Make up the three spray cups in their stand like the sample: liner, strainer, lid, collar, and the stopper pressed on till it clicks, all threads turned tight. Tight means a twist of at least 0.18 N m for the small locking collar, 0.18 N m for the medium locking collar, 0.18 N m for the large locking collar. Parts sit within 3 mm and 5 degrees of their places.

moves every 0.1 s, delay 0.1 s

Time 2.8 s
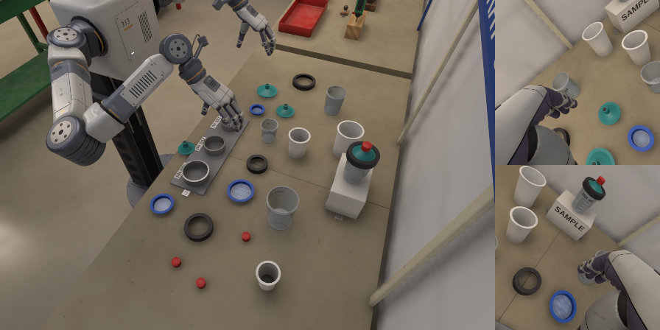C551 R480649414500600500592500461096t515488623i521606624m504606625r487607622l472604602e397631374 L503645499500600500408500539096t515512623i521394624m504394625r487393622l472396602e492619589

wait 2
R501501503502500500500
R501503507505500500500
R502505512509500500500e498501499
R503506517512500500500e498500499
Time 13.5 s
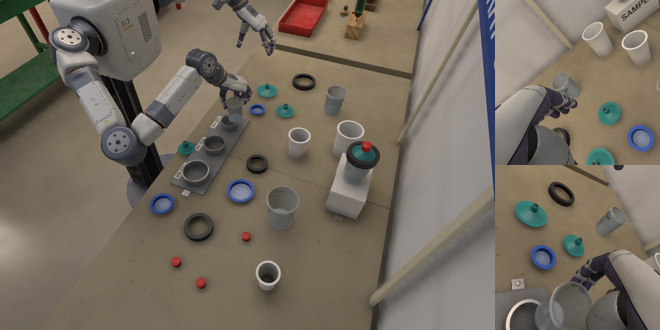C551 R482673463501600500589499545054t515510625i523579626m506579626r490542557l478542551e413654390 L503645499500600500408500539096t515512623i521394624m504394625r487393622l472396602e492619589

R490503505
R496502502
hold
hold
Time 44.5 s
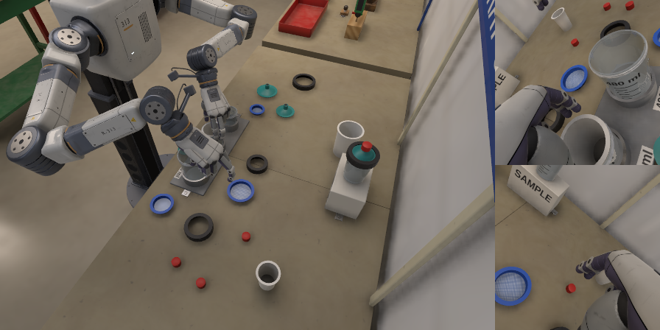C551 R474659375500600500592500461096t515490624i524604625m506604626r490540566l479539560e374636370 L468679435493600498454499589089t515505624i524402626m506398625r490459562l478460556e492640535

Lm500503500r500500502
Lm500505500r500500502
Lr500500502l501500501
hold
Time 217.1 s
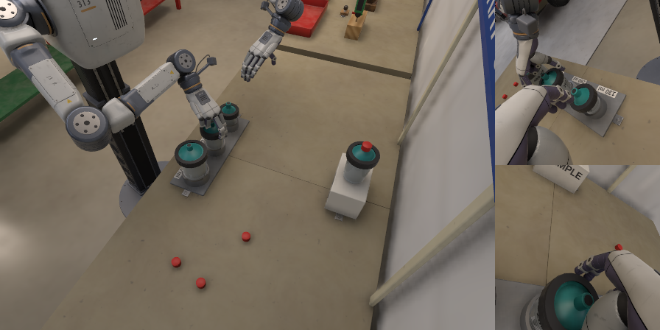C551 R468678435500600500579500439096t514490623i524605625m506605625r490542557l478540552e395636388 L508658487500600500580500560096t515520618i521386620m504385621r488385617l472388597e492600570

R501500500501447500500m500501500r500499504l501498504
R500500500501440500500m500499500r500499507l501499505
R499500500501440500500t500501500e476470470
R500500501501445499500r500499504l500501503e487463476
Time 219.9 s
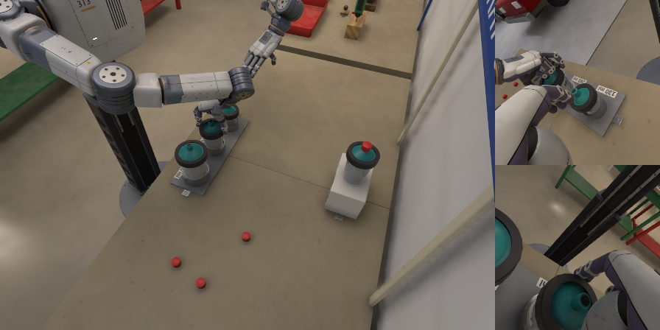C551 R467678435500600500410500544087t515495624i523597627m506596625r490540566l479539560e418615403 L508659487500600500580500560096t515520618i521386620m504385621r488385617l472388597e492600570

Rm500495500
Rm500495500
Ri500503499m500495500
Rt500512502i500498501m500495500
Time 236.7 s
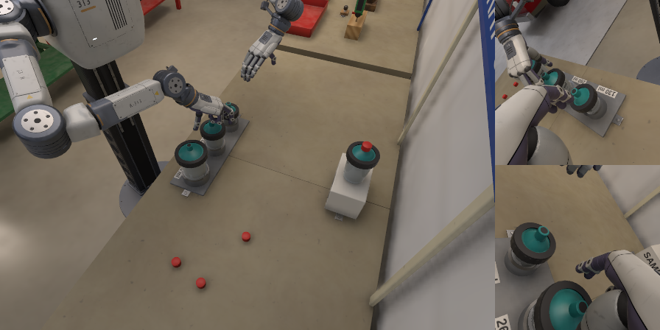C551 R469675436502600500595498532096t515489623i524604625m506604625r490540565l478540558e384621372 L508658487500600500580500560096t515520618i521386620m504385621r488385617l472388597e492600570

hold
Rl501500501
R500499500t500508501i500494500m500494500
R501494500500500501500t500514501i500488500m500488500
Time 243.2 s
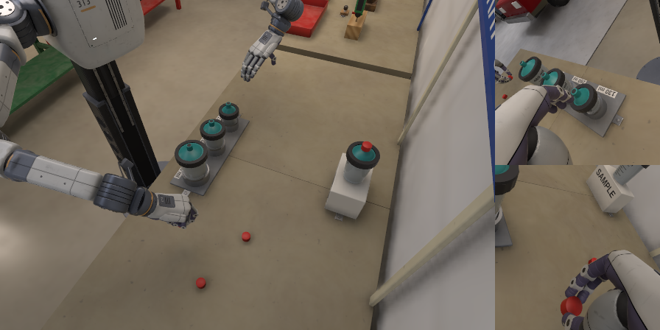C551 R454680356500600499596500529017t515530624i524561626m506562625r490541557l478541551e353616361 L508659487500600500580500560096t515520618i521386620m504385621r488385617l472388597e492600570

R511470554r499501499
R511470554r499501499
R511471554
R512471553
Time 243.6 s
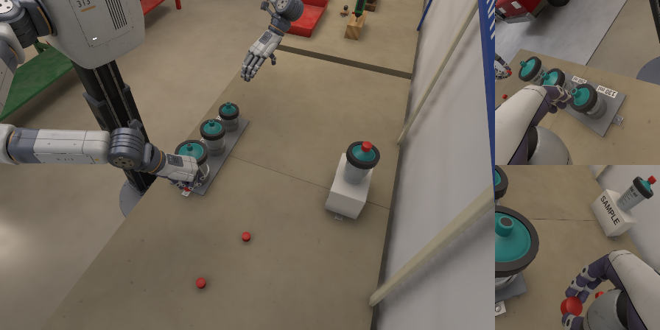C551 R458668377501600499596500530017t515530624i524560626m507562625r490542556l478542551e354611360 L508659487500600500580500560096t515520618i521386620m504385621r488385617l472388597e492600570

R512473553e519487500
R512476555
R511483556
R512491558
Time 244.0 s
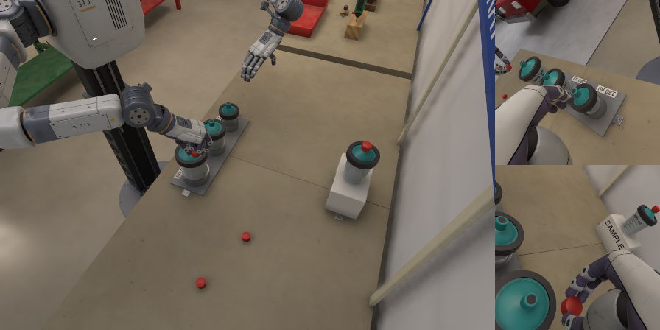C551 R462659399500600500596500530017t515530624i524560626m507562625r490542556l478542551e363607360 L508659487500600500580500560096t515520618i521386620m504385621r488385617l472388597e492600570

R512498559
R512502561
R512505557e538505514
R511507552
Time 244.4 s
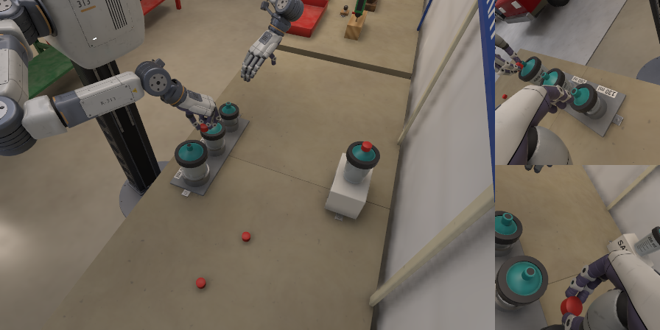C551 R466659423500600500596500530017t515530624i524560626m507562625r490542556l478542551e377609365 L508659487500600500580500560096t515520618i521386620m504385621r488385617l472388597e492600570

R508508540
R505508526
R502506512
R501503504
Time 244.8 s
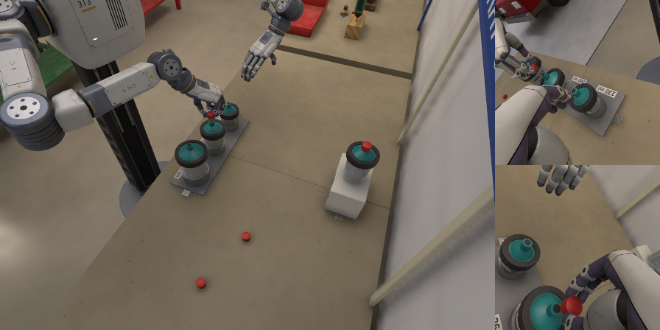C551 R469662435500600500596500529017t515530624i524560626m507562625r490542556l478542551e385612369 L508659487500600500580500560096t515520618i521386620m504385621r488385617l472388597e492600570

hold
R500500500
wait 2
R499502501
R497504502
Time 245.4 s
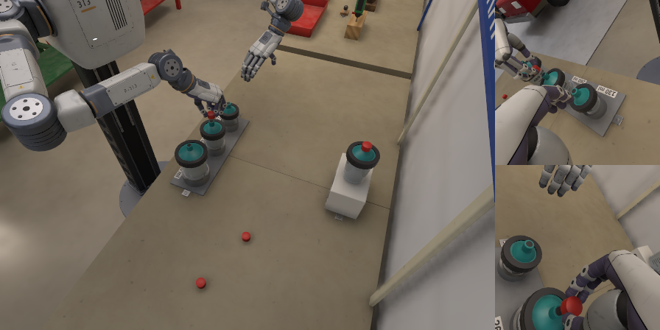C551 R469662435500600500596500529017t515530624i524560626m507562625r490542556l478542551e385612370 L508659487500600500580500560096t515520618i521386620m504385621r488385617l472388597e492600570

R498505502
R499505501
R500506500
R500507500t504521493r500501500
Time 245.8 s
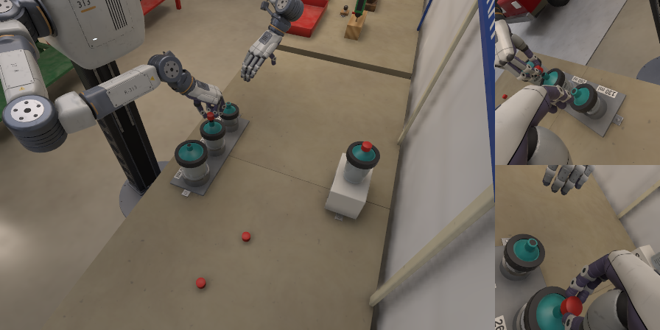C551 R468664435500600500596500530017t515530624i524560626m507562625r490542556l478542551e385613370 L508659487500600500580500560096t515520618i521386620m504385621r488385617l472388597e492600570

R500506499
R500506500
R500506500
R500507500
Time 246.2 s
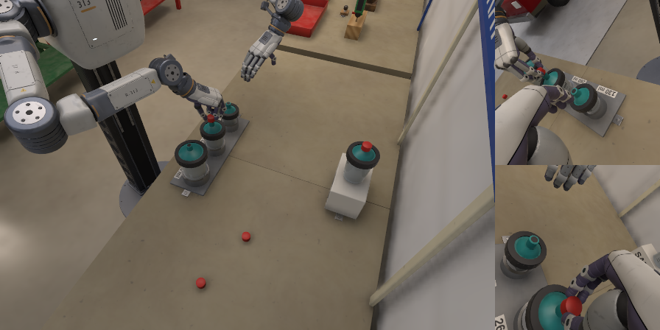C551 R468667435500600500596500530017t516530624i524561626m507562625r490543556l478542551e385615370 L508659487500600500580500560096t515520618i521386620m504385621r488385617l472388597e492600570

R500506500
R500506500
R500506500
R500506500
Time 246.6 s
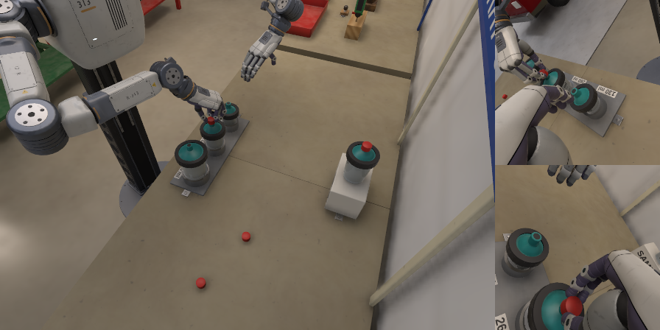C551 R468669435500600500596500530017t516530624i524561626m507562625r490543556l478542551e385616370 L508659487500600500580500560096t515520618i521386620m504385621r488385617l472388597e492600570

hold
hold
R500500500
hold
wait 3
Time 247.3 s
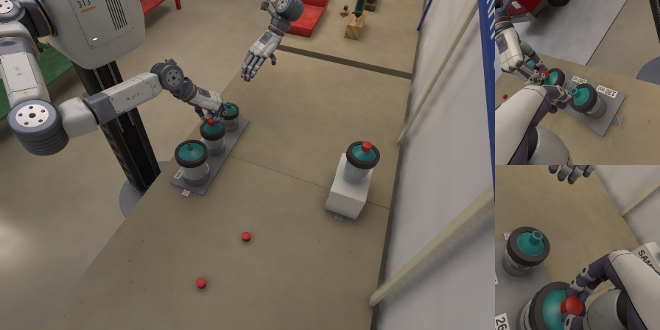C551 R468670435500600500596500530017t516530624i524561626m507562625r490543556l478542551e384617370 L508659487500600500580500560096t515520618i521386620m504385621r488385617l472388597e492600570

hold
R500500500t501511497i499494498m500495498
Rt500501500i500499500m500499500
Rt500498500i500502500m500502500
R500499500t500496500i500504500m500504500
R500497500t500492499i500512499m500509499r500499502l500499501
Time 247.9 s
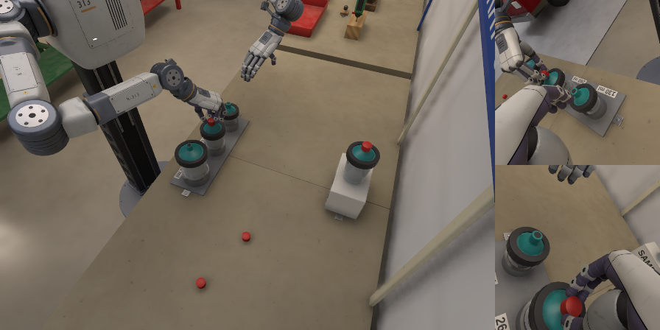C551 R468670435500600500596500530022t515527625i524563626m507564625r490543556l478542551e384617370 L508659487500600500580500560096t515520618i521386620m504385621r488385617l472388597e492600570

R500493500t500493500i499511499m500509500r500498504l501498505
R501490500t500497500i499506499m500505500r500499503l500499503
R501488499m500501500r500499506l501499505
Ri500499500l501499504
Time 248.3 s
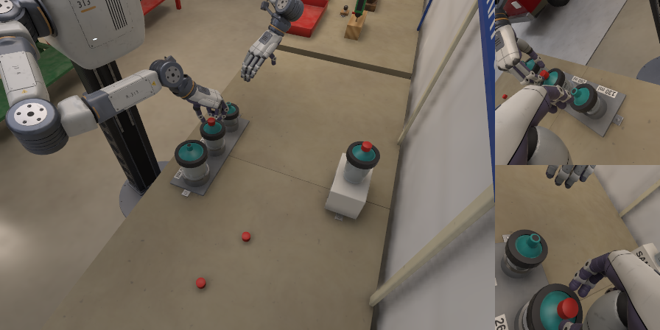C551 R468666435500600500596500530036t515521624i523572625m507572625r490541561l478540555e385615370 L508659487500600500580500560096t515520618i521386620m504385621r488385617l472388597e492600570

R500496499t500501500r500499505
Rr500500502l500500502
R500500500i500499500r500500502l500500502
Rr500500501
Rt500505500i500496500m500496500
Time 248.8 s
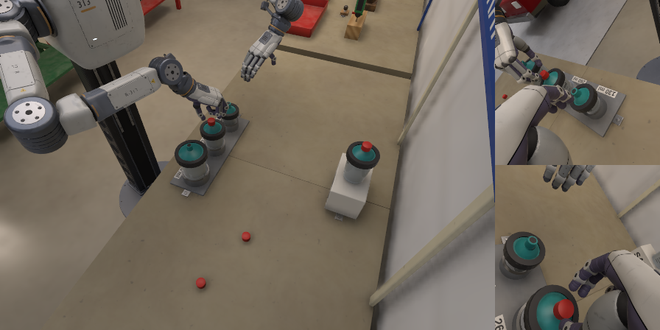C551 R468665435500600500596500530035t515522624i523571625m507572625r490540566l479539560e385614370 L508659487500600500580500560096t515520618i521386620m504385621r488385617l472388597e492600570

hold
R499501500i500496500m500496500
Rt500504500i500496500m500496500
Rt499504500i500496500m500496500
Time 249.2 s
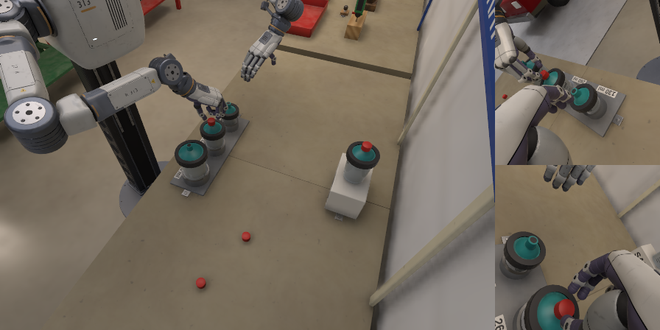C551 R468666435500600500596500530024t516527624i523566625m507567625r490540566l479539560e385615370 L508659487500600500580500560096t515520618i521386620m504385621r488385617l472388597e492600570

Rt499504500i500496500m500496500
R500501500t500504500i500496500m500496500
R500503500t500504500i500496500m500496500
R500505500t500504500i500496500m500496500
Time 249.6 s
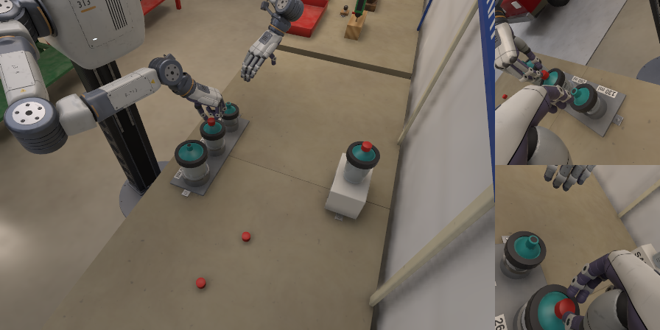C551 R468666435500600500596500530014t515532624i523561625m507562625r490540566l479539560e385615370 L508659487500600500580500560096t515520618i521386620m504385621r488385617l472388597e492600570

R500505500t500504500i500496500m500495500
R500505500t500504500i500496500m500495500
R500506500t500504498i500499499m500499499r500500499l500500499
R499508500500500501500t501506498i500499499m500499499r500500498l500500498
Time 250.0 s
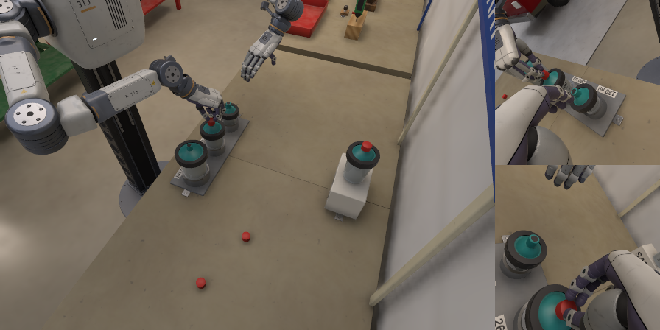C551 R468667435501600500596499530007t515535624i523557625m507558625r490540566l479539560e385616370 L508658487500600500580500560096t515520618i521386620m504385621r488385617l472388597e492600570

R499510499r500500497l500500497
R499511499
R499513500r500501498
R499515500
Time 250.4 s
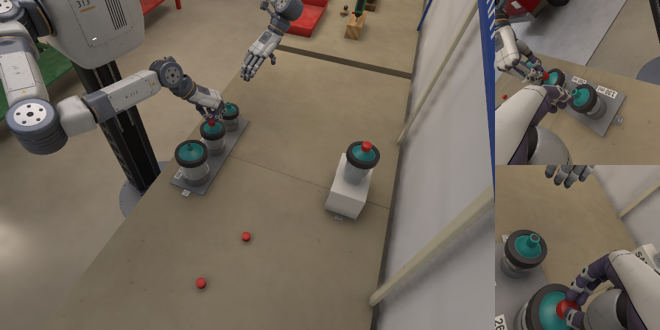C551 R468667435501600500596499530007t515536624i524557624m507559624r490541563l478539557e384616370 L507658487500600500580500560096t515520618i521386620m504385621r488385617l472388597e492600570

R499517500
R500519499
R503501499500500500500
hold
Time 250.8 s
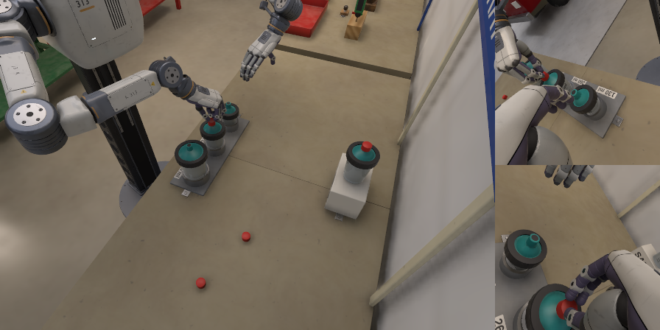C551 R468667435501600499596499530007t515537624i524557624m507560624r490541562l478539557e385616370 L507658487500600500580500560096t515520618i521386620m504385621r488385617l472388597e492601570

hold
Rt500503499r500500499l501501499
hold
R500503500
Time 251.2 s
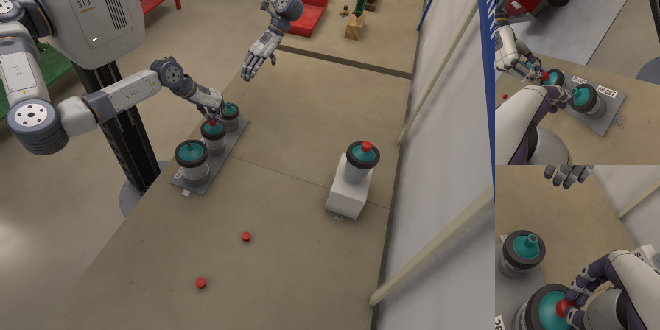C551 R469667435502600499596499530004t515538623i524557624m507557624r490541562l479540556e385616370 L507658487500600500580500560096t515520618i521386620m504385621r488385617l472388597e492601570

hold
hold
R501498498500501501500t500498500i500504501m500504501r500500501 L504500502500499500500
R502493495500502502500t500486501i501513501m500514501r500500502l500500502 L508500505500498500500
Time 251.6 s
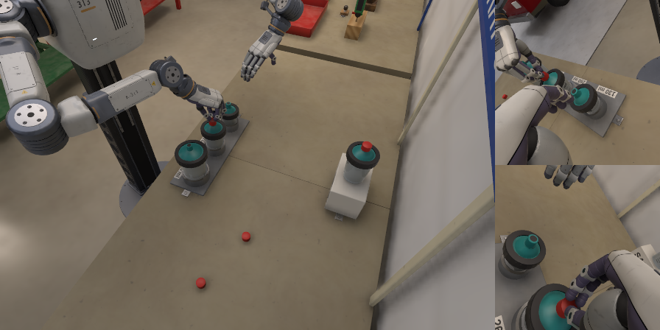C551 R469667434501600500596499529007t515537623i524559625m507560625r490541562l479540556e385616370 L508658488500600500579500561096t515520618i521386620m504385621r488385617l472388597e492600570

R506490485501505501500t500477501i500521501m500521501l500499503 L517500512500495500500
R509491472500509500500t500479501i500518500m500518500r500500502 L526500518500492500500
R512498458500514500500t500487500r500500502 L534500524500490500500
R516505448500518500500l500500501e490499495 L537501525500489500500
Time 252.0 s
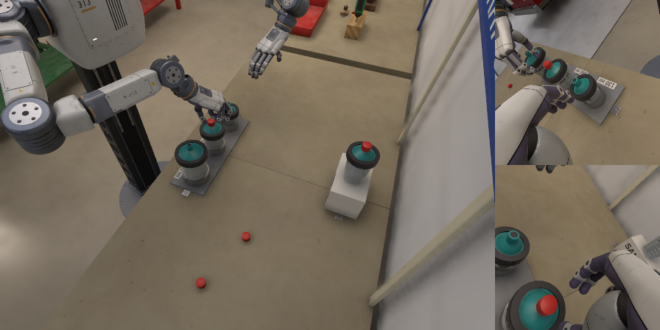C551 R472664425500600500598500518049t515515624i524579625m507579625r490541564l479539559e383614369 L517658494500600500574500568096t515520618i521386620m504385621r488385617l472388597e491600572

R518511443500520500500r500499501e492502497 L537501525500489500500
R519513441500520500500r500499501e495501498 L535501523500490500500
R518516443500520500500 L527501519501492500500
R517517444500520500500 L518501512501495500500
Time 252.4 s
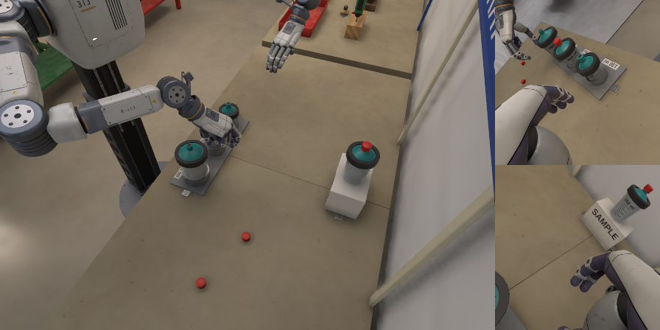C551 R480669402500600500600500491052t515513624i524580625m507580625r490540566l479539559e380615368 L530659503499600500564501577096t515520618i521386620m504385621r488385617l472388597e490600573

R517519445499520500500 L509500506500497499500
R517520443499520499500
R517521445499519499500
R517521444499519500500e515506510
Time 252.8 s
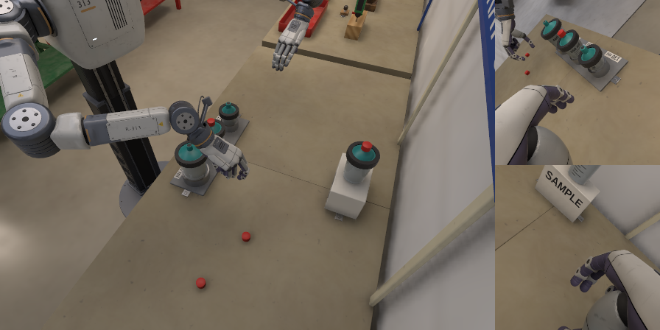C551 R486677380500600500593500464052t515513624i524580625m507580625r490540566l479539559e383619370 L533659505500600500562500579096t515520618i521386620m504385621r488385617l472388597e490600574

R518522445500519500500e521504513
R518521445500519500500
R516521449499518499500
R515521454499516499500
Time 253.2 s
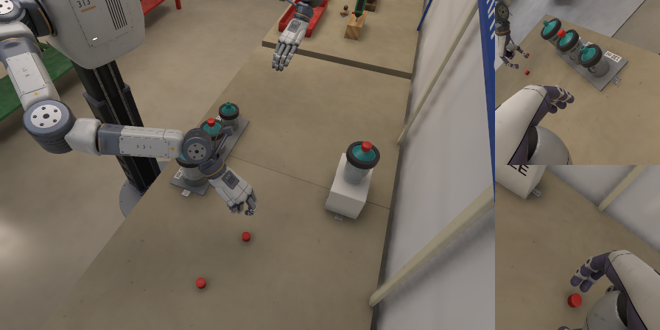C551 R494685358500600501581501441052t515513624i524580625m507580625r490540566l479539559e392621377 L533659505500600500562500579096t515520618i521386620m504385621r488385617l472388597e490600574

R511518467499512500500
R507512480499508500500
R504507492
hold
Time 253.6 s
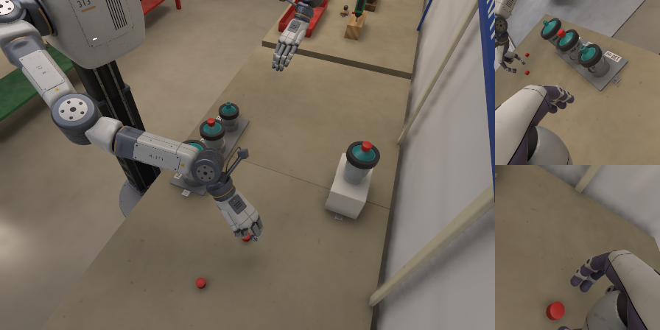C551 R497691348500600500573501432052t515513624i524580625m507580625r490540566l479539559e400622384 L533659505500600500562500579096t515520618i521386620m504385621r488385617l472388597e490600574

hold
hold
hold
R500509500t500505500i500495500m500496500
R500517500
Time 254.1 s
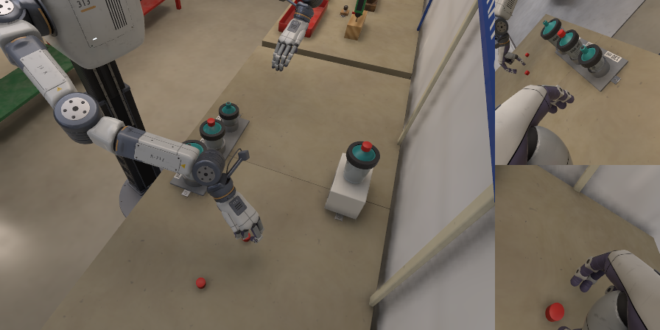C551 R497691348500600500573500432052t515513624i524580625m507580625r490540566l479539559e401623385 L533659505500600500562500579096t515520618i521386620m504385621r488385617l472388597e490600574

R499523501t500505500i500495500m500496500
R500522500t500504500i500495500m500496500
R500519500t500504500m500496500
R500513500t500501500i500499500m500499500
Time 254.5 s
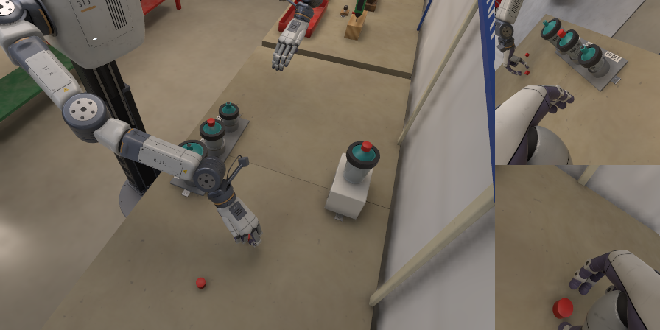C551 R497700349500600500573500432039t515519624i524573625m507575625r490540566l479539559e404627390 L533659505500600500562500579096t515520618i521386620m504385621r488385617l472388597e490600574

R500507500t500508499i499496500m500497500r500500499l500500499
Rt500502500i500498500m500499500r499500500l501500500
Rt500509498i500495499m500495499r500500498l500500499
Rt500497500i500502500m500500501r500500501l500500501
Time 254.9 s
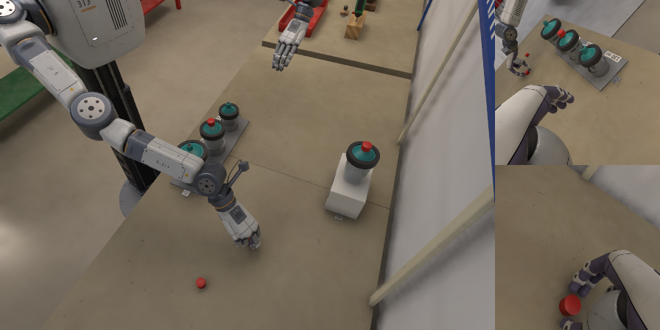C551 R497702348500600500573500432032t515524624i523570625m507572625r490540565l479539559e405627391 L533659505500600500562500579096t515520618i521386620m504385621r488385617l472388597e490600574

hold
Rt500500502i500497501m500496501
R501499501t500503501i500496500
Ri500495500m500494500
